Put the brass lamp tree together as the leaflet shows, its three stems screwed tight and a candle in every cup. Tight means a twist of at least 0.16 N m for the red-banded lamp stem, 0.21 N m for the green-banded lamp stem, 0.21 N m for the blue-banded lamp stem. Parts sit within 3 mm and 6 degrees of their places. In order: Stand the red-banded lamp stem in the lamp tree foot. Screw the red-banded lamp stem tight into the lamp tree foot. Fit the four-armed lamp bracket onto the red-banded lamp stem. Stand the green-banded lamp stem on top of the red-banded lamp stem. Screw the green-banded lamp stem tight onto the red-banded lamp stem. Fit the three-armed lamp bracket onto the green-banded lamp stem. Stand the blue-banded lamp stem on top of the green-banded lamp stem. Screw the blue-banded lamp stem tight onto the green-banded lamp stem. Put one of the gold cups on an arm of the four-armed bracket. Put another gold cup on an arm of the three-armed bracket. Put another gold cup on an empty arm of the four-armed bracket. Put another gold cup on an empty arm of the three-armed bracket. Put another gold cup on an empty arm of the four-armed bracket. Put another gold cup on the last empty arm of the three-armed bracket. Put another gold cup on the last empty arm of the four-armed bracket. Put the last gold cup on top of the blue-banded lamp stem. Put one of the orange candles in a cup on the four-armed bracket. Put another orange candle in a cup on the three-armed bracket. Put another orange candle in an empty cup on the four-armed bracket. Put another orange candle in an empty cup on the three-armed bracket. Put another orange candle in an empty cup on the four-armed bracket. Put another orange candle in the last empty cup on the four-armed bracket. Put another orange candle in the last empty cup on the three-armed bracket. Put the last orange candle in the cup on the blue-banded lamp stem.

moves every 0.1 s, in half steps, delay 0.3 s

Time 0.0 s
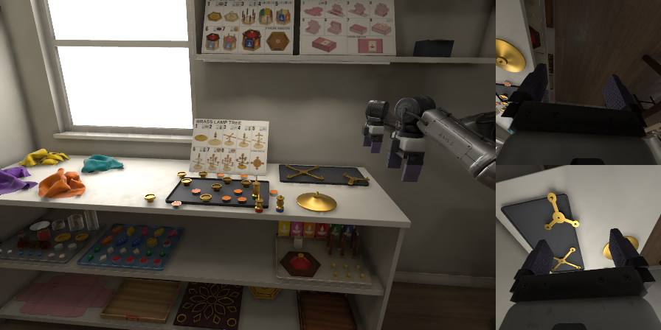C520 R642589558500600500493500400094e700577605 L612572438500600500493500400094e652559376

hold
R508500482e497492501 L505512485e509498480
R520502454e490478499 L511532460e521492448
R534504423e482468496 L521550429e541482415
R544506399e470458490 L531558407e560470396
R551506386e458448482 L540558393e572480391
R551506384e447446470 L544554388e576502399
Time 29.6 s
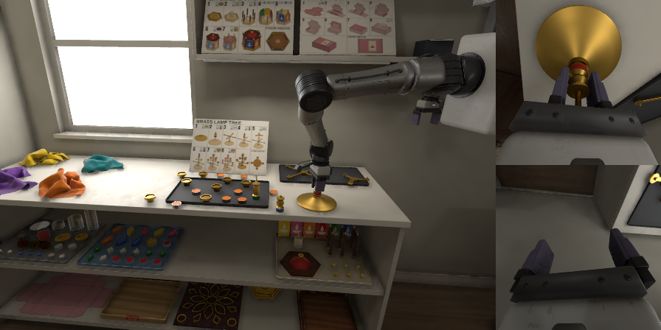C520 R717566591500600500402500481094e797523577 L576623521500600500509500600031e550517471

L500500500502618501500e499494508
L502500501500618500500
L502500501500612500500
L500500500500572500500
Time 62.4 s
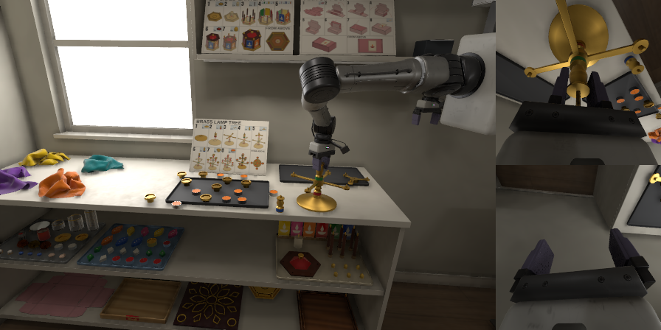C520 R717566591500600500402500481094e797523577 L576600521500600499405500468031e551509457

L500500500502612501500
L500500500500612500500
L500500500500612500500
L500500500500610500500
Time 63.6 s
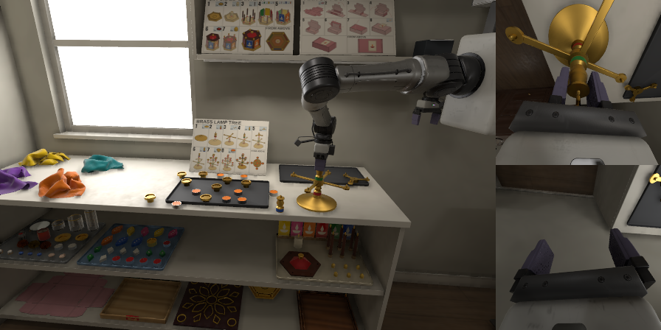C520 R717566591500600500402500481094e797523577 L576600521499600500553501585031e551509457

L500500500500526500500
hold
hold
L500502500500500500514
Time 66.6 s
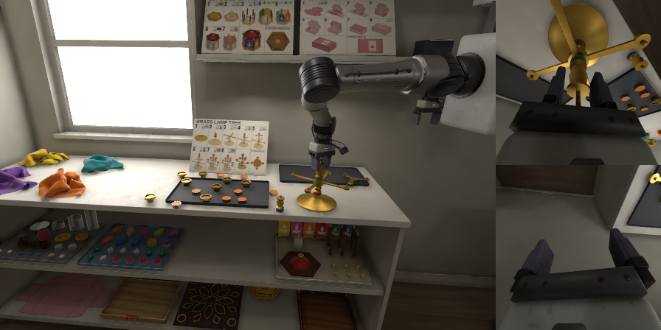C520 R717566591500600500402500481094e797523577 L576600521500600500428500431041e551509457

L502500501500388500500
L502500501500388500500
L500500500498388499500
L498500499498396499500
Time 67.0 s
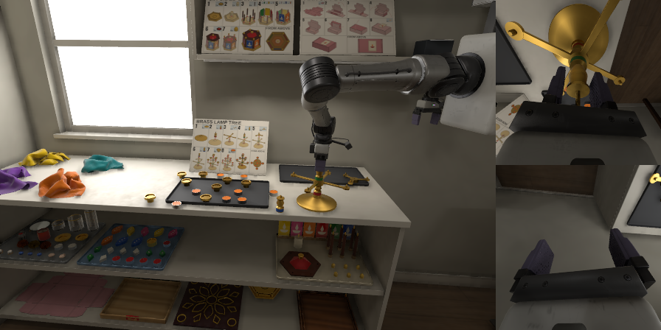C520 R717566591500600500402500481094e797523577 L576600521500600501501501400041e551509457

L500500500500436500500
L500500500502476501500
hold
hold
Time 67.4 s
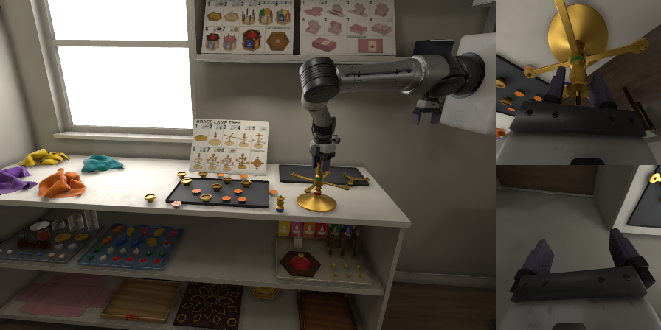C520 R717566591500600500402500481094e797523577 L576600521500600500562500422041e551509457

L500500500500502500479
hold
hold
hold
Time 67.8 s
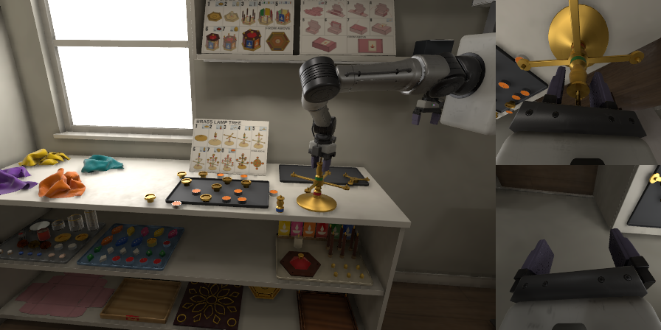C520 R717566591500600500402500481094e797523577 L576600521500600501566501425041e551509457

hold
hold
L500500500500506500500
L500500500500544500500
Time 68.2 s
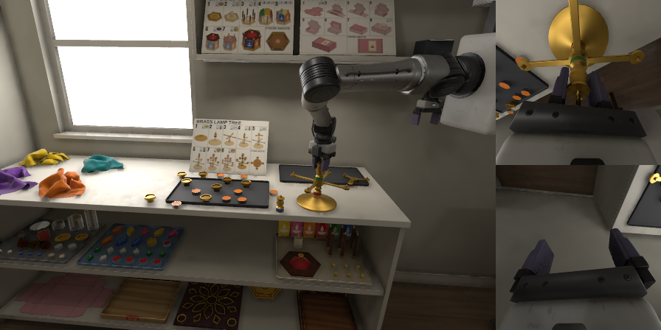C520 R717566591500600500402500481094e797523577 L576600521500600501565501424031e551509457

L500500500500586500500
L500500500500608500500
L500500500500612500500
L500500500500610500500
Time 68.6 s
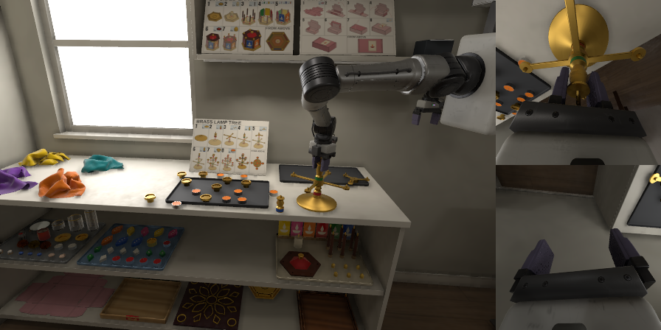C520 R717566591500600500402500481094e797523577 L576600521500600501539500408031e551509457

L500500500500610500500
L500500500500612500500
L500500500500612500500
L500500500500610500500
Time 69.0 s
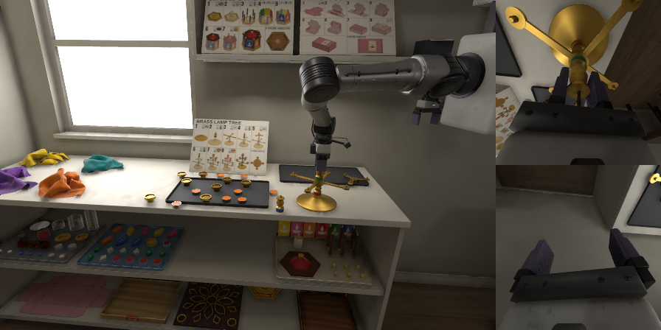C520 R717566591500600500402500481094e797523577 L576600521501600500469500405031e551509457

L500500500500612500500
L500500500500612500500
L500500500500610500500
L500500500500610500500
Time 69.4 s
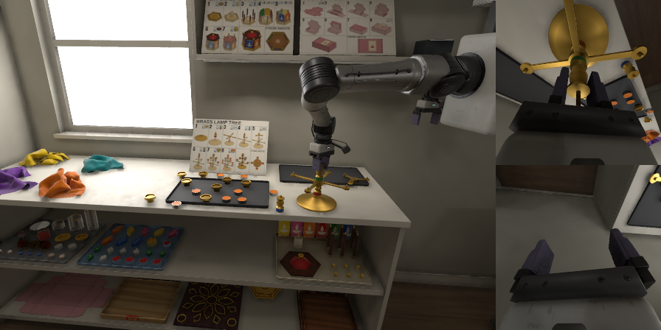C520 R717566591500600500402500481094e797523577 L576600521501600499409500458031e551509457

L500500500500612500500
L500500500500612500500
L500500500500612500500
L500500500501612498500
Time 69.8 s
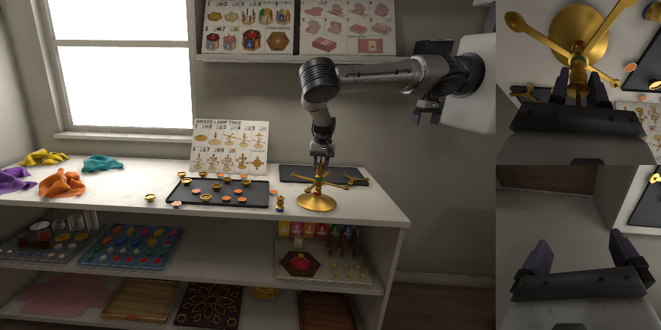C520 R717566591500600500402500481094e797523577 L576600521500600499412500547031e551509457

L500500500501612498500
L500500500500610500500
L500500500500610500500
L500500500500612500500
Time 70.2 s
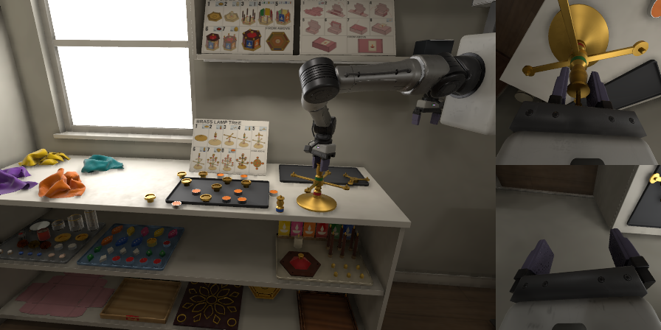C520 R717566591500600500402500481094e797523577 L576600521500600499474501597031e551509457

L500500500500612500500
L500500500502612501500
L500500500502604501500
L500500500500566500500
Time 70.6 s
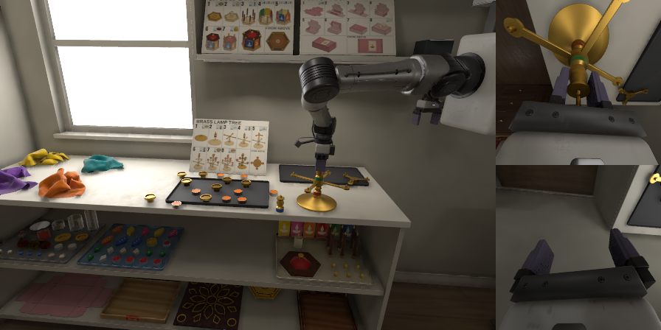C520 R717566591500600500402500481094e797523577 L576600521499600500544501590031e551509457

hold
hold
hold
L500500500500500500514
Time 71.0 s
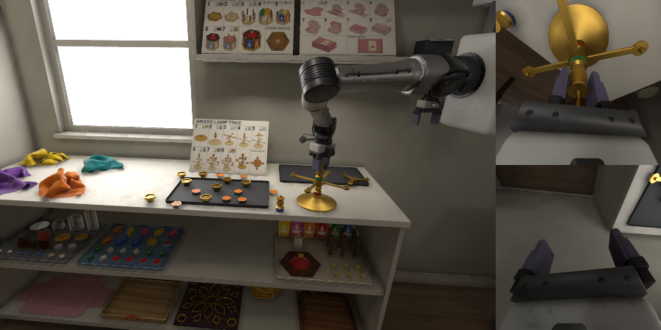C520 R717566591500600500402500481094e797523577 L576600521499600500587501549031e551509457

L500500500500500500510
hold
hold
hold
hold
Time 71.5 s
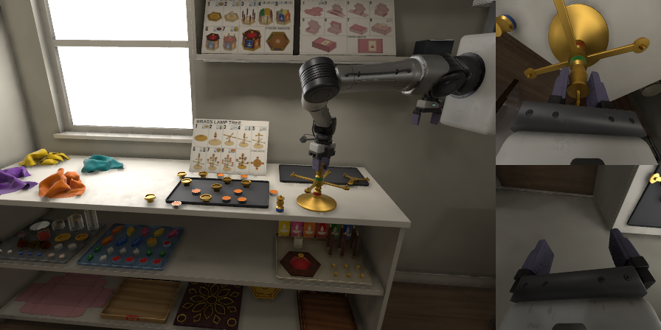C520 R717566591500600500402500481094e797523577 L576600521499600500587501549040e551509457

L500500500500476500500
L500500500500432500500
L500500500500400500500
L500500500500390500500
L500500500500388500500
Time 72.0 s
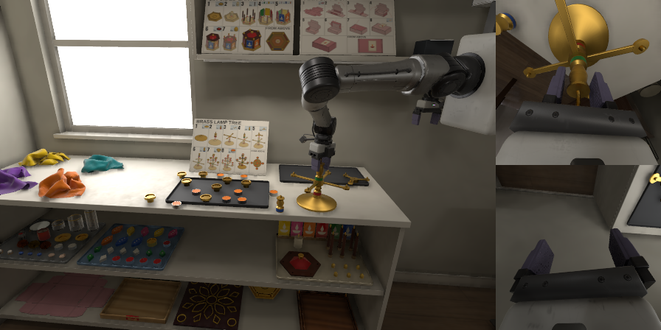C520 R717566591500600500402500481094e797523577 L576600521499600500580501560041e551509457

L500500500500388500500
L500500500500390500500
L500500500500390500500
L500500500500388500500
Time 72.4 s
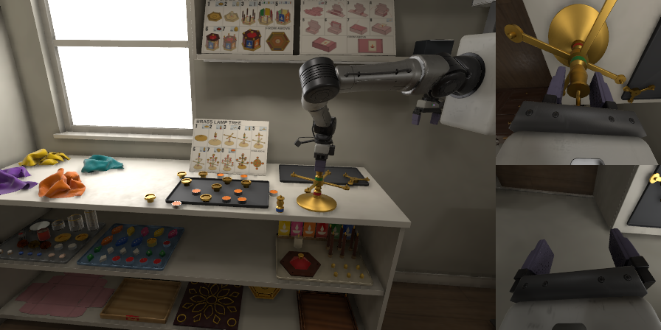C520 R717566591500600500402500481094e797523577 L576600521499600500512500599041e551509457

L500500500500388500500
L502500501500390500500
L502500501500390500500
L500500500500388500500
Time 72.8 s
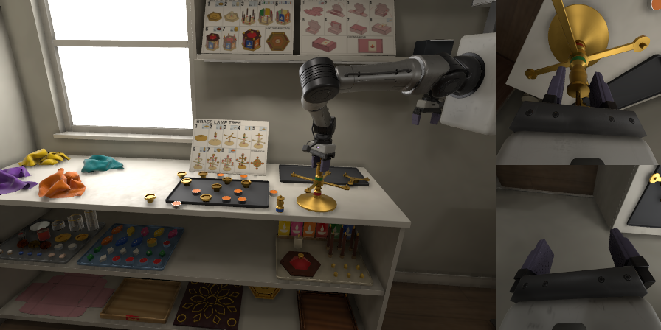C520 R717566591500600500402500481094e797523577 L576600521500600499428500569041e551509457

L500500500500388500500
L500500500500390500500
L500500500500390500500
L500500500500390500500
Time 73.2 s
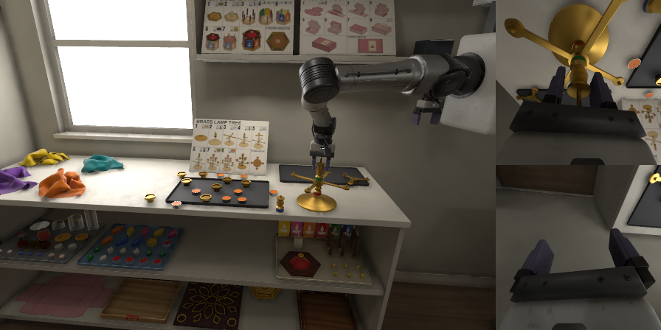C520 R717566591500600500402500481094e797523577 L576600521500600499400500505041e551509457

L500500500500388500500
L500500500500388500500
L500500500500388500500
L500500500500390500500
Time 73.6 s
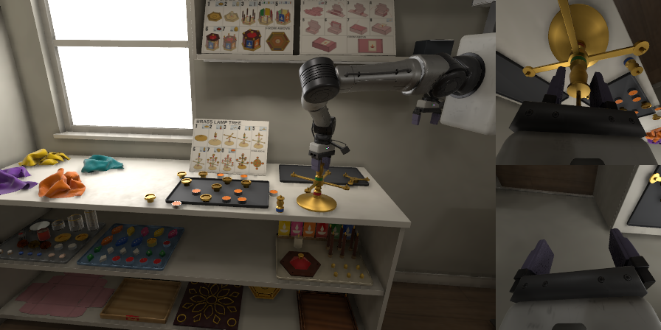C520 R717566591500600500402500481094e797523577 L576600521500600500428500431041e551509457

L500500500500390500500
L500500500500388500500
L500500500500388500500
L500500500500414500500
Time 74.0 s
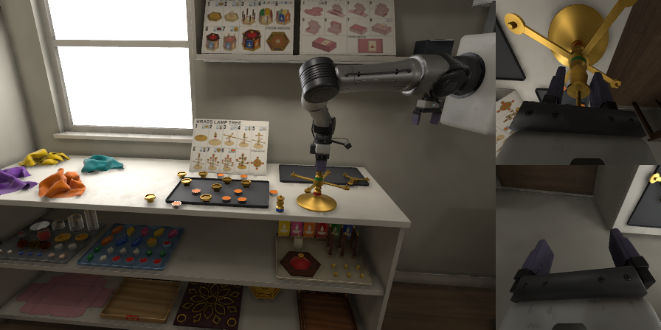C520 R717566591500600500402500481094e797523577 L576600521500600500511500401041e551509457

L500500500500458500500
hold
hold
L500500500500500500479
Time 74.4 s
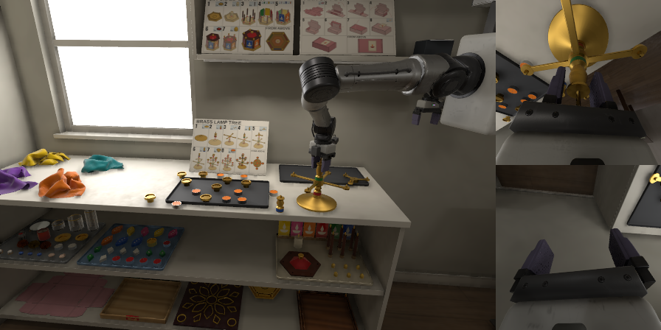C520 R717566591500600500402500481094e797523577 L576600521500600500565500424041e551509457

hold
hold
hold
hold
hold
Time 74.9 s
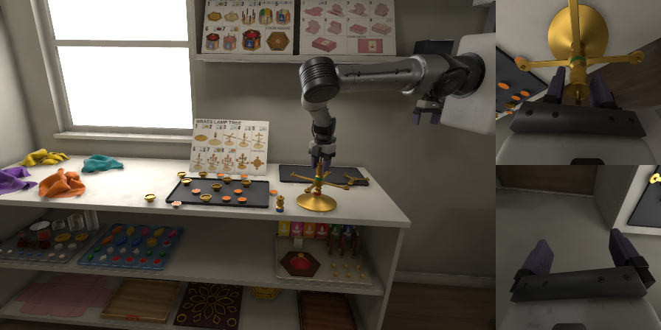C520 R717566591500600500402500481094e797523577 L576600521500600500566500425034e551509457

L500500500500508500500
L500500500500546500500
L500500500500586500500
L500500500500606500500
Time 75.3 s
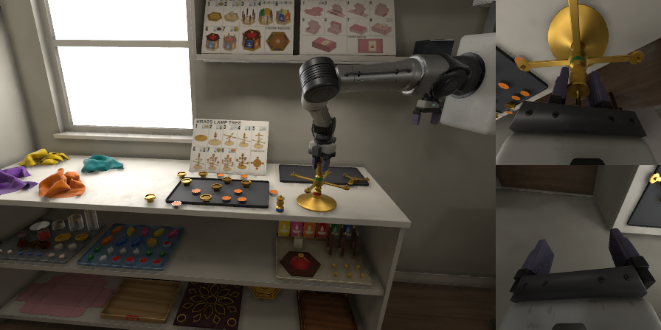C520 R717566591500600500402500481094e797523577 L576600521500600500565500424031e551509457

L500500500500610500500
L500500500500612500500
L500500500500612500500
L500500500500612500500
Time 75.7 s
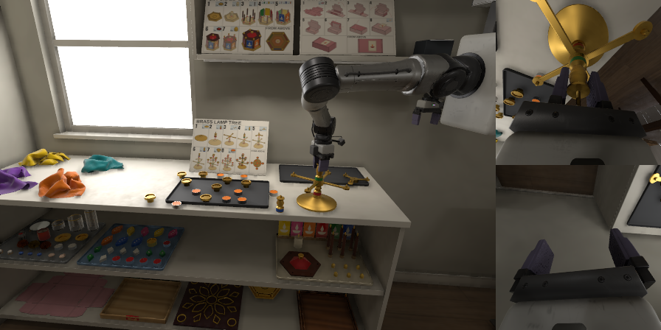C520 R717566591500600500402500481094e797523577 L576600521500600500509500400031e551509457

L500500500501610498500
L500500500501612498500
L500500500500612500500
L500500500502612501500
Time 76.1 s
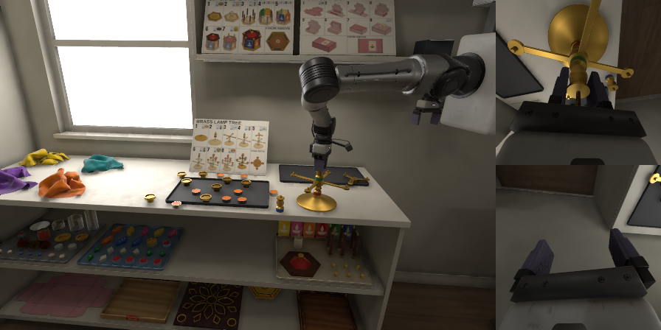C520 R717566591500600500402500481094e797523577 L576600521500600499433500426031e551509457

L500500500501610498500
L500500500500610500500
L500500500500612500500
L500500500501612498500
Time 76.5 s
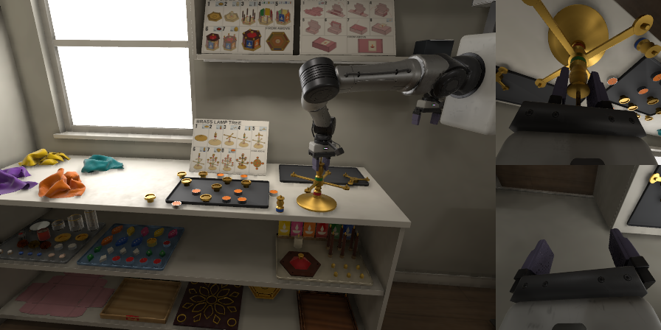C520 R717566591500600500402500481094e797523577 L576600521500600499400500498031e551509457

L500500500500610500500
L500500500500610500500
L500500500500612500500
L500500500500612500500
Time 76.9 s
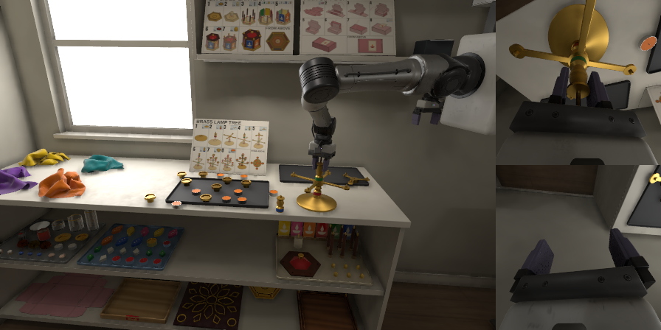C520 R717566591500600500402500481094e797523577 L576600521500600499438500578031e551509457

L500500500500612500500
L500500500500612500500
L500500500500612500500
L500500500500610500500
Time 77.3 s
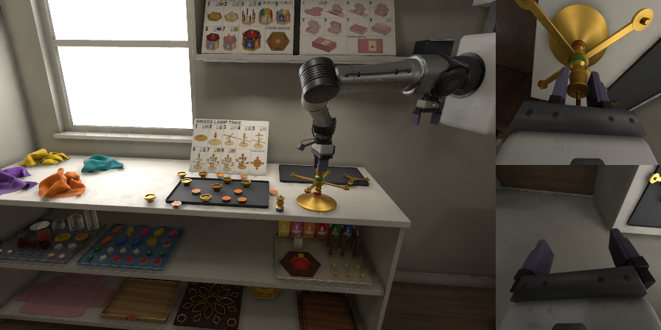C520 R717566591500600500402500481094e797523577 L576600521499600500515500599031e551509457

L500500500500604500500
L500500500500566500500
L500500500500524500500
hold
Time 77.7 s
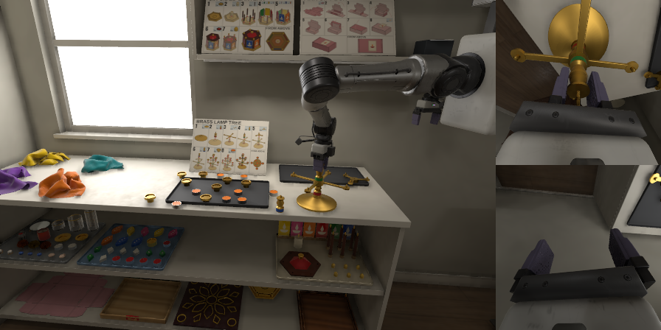C520 R717566591500600500402500481094e797523577 L576600521499600500576501565031e551509457

hold
L500500500500500500514
L500500500500500500510
hold
hold
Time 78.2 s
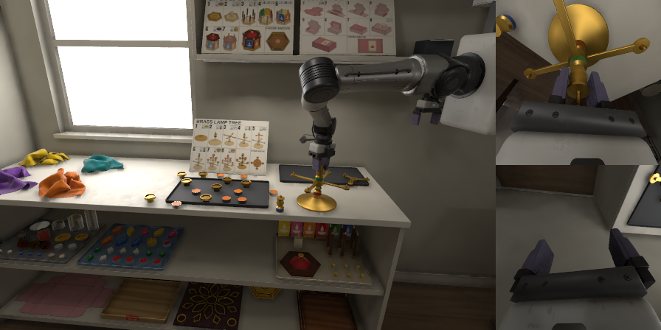C520 R717566591500600500402500481094e797523577 L576601521499600500587501549031e551509457

hold
hold
L500500500500476500500
L500500500500432500500
L500500500500400500500
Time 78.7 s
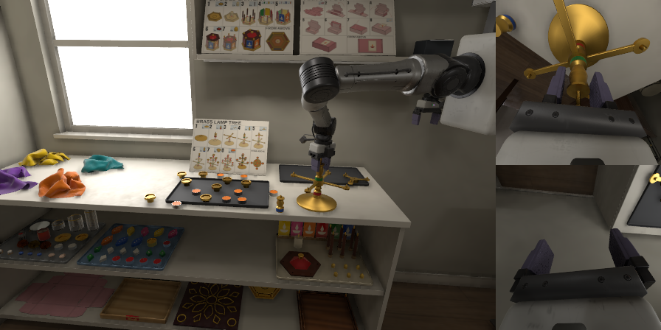C520 R717566591500600500402500481094e797523577 L576601521499600500587501549041e551509457

L500500500500390500500
L500500500500390500500
L500500500500390500500
L500500500500388500500
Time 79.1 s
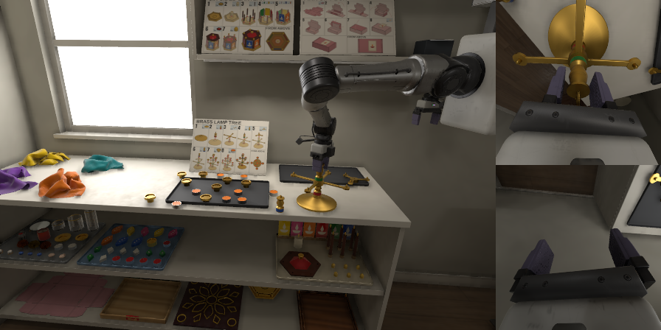C520 R717566591500600500402500481094e797523577 L576601521499600500541500591041e551509458

L501500498500388500500
L501500498500390500500
L500500500500390500500
L500500500500388500500
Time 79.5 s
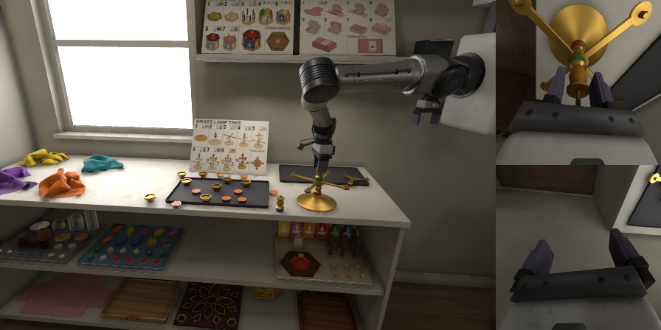C520 R717566591500600500402500481094e797523577 L576601521499600500462500592041e551509458

L500500500500388500500
L500500500500390500500
L500500500500390500500
L502500501501388498500
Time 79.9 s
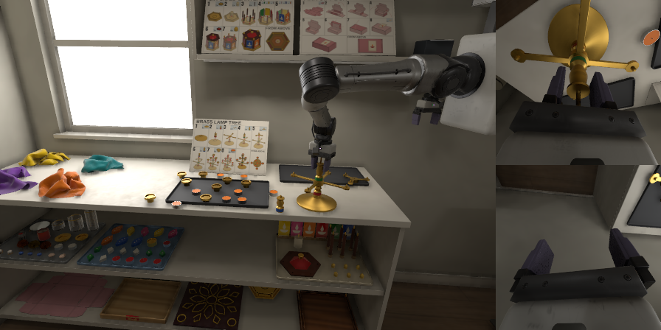C520 R717566591500600500402500481094e797523577 L576601521500600499410500544041e551509457

L502500501501388498500
L500500500500388500500
L499498502500390500500
L500498500500390500500
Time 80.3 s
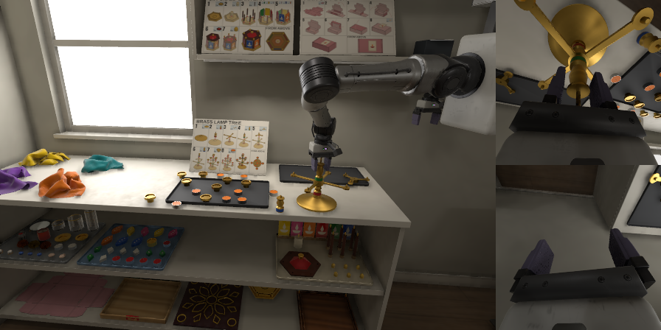C520 R717566591500600500402500481094e797523577 L576601521501600500406500465041e551509457

L500500500500388500500
L500502500500388500500
L500500500500390500500
L500500500500390500500
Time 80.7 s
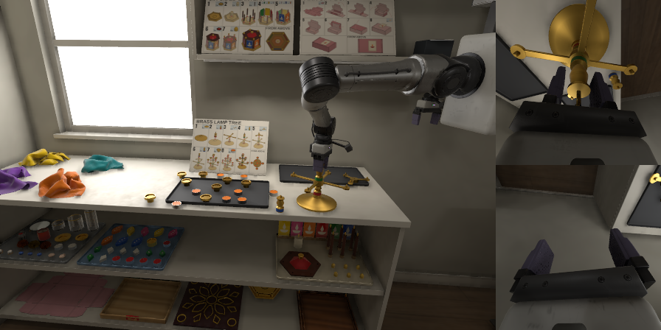C520 R717566591500600500402500481094e797523577 L576600521500600500461500408041e551509457

L500500500500388500500
L500500500501412498500
L500500500501456498500
hold
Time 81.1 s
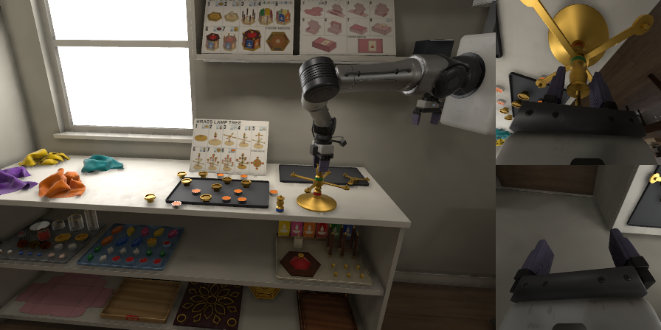C520 R717566591500600500402500481094e797523577 L576600521500600500550500414041e551509457

hold
L500500500500502500479
hold
hold
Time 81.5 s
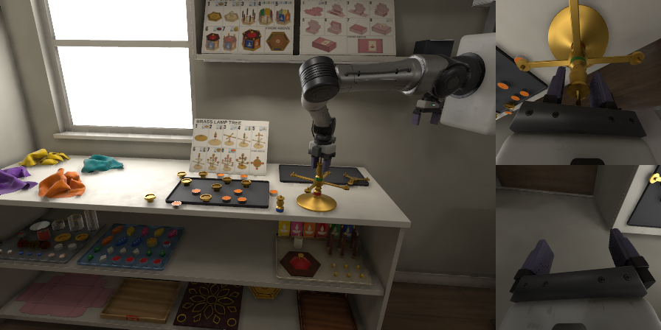C520 R717566591500600500402500481094e797523577 L576600521501600501566500425041e551508457

hold
hold
hold
L500500500499508502500
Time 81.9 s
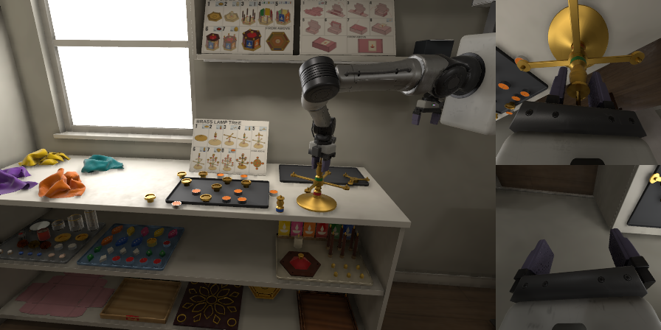C520 R717566591500600500402500481094e797523577 L576600521501600501566500425032e551508457

L500500500499546502500
L500500500500586500500
L500500500500608500500
L500500500500612500500
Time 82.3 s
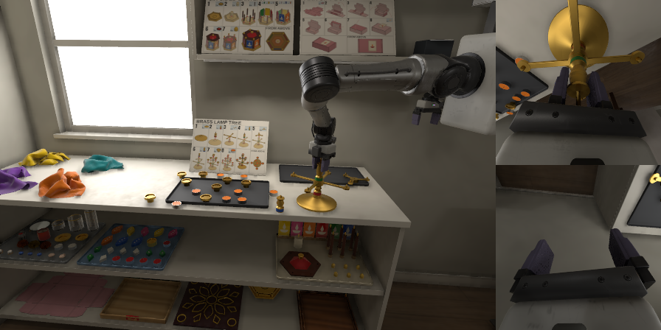C520 R717566591500600500402500481094e797523577 L576600521500600500561500421031e551509457

L500500500500612500500
L500500500500612500500
L500500500500612500500
L500500500500612500500
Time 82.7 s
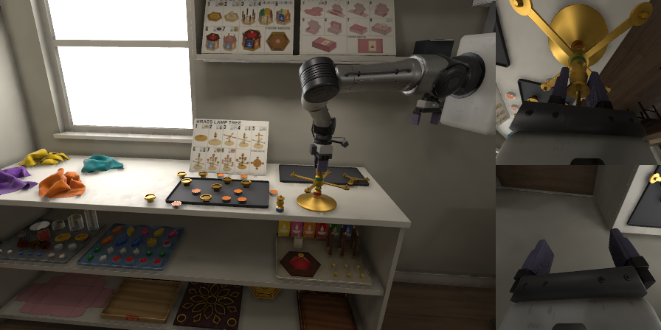C520 R717566591500600500402500481094e797523577 L576601521500600500478500403031e551509457

L500500500500612500500
L500500500500612500500
L500500500500612500500
L500500500500612500500
